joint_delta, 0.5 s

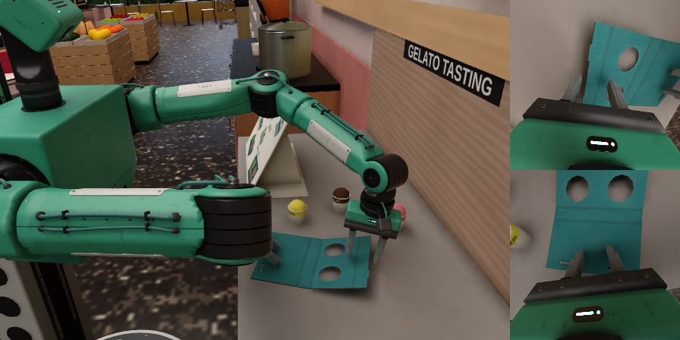R joints 93 4 -114 115 -134 82 -62, 491 74 18, 62 5 -78, 8 -100 0, 44. L joints 96 9 -113 61 111 -81 -53, 694 48 47, -13 2 -99, -98 17 13, 50. Torso joints 544. Base. Camera 571 -707 631, -13 89 -44, 99 13 -4

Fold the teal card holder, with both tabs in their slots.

R491503491488491486497499 L424402515258559321378484 T499 B500500500
